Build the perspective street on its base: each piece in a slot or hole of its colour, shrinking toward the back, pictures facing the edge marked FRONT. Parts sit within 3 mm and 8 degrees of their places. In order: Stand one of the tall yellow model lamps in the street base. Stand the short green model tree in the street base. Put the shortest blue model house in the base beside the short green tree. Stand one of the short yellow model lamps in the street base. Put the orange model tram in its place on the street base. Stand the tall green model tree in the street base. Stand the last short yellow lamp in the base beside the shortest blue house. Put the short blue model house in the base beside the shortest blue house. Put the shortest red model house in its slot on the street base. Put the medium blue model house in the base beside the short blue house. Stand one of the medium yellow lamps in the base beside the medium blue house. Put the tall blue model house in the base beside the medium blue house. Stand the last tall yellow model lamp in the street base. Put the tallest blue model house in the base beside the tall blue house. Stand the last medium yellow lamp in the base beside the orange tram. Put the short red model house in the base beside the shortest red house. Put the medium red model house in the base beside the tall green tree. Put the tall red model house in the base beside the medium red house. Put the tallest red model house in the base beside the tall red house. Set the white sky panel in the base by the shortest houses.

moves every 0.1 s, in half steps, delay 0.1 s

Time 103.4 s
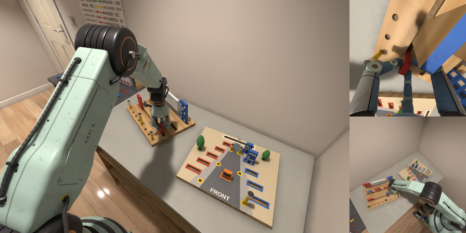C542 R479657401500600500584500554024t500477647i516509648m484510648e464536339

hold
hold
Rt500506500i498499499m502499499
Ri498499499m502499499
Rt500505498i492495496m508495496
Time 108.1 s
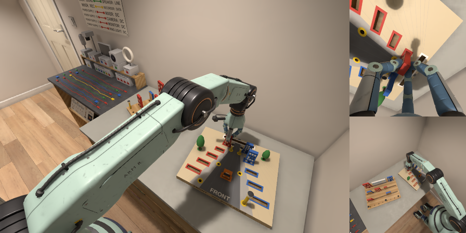C542 R564655378498600497549504587007t500479646i506504645m494504645e506562325

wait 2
Rt500510496i490494494m510494494
Rt500503499i496498498m503498498
Rt500499500i501500500m499500500
Rt500497500i503501500m497501500
Rt500495500i504502500m496502500
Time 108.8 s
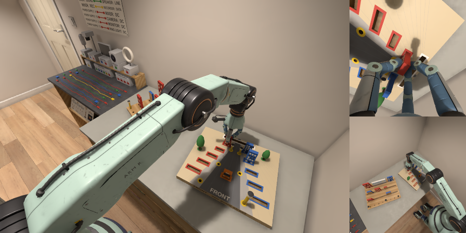C542 R564656378498600497549504587010t500477647i507505646m493505645e506562325

Rt500489500i515508501m486508501
Rt500492500i515508501m486508501
Rt500499500m489506501
Rt500505500
hold
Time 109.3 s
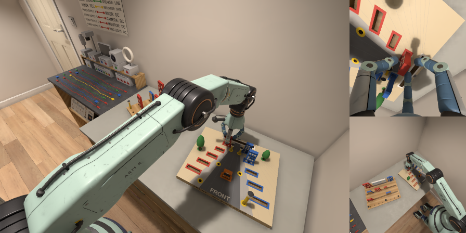C542 R564656378498600497549504587038t500468647i521512646m479512646e506563325

R500498500
R500490500i501500500m499500500
R500480500
R500466500
R501454502
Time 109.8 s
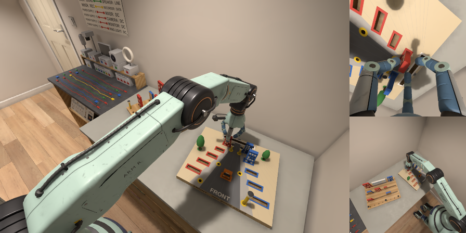C542 R564653378498600497549504587038t500473647i523513646m477513646e506561325

R500458500
R500472500
hold
R500498500
hold
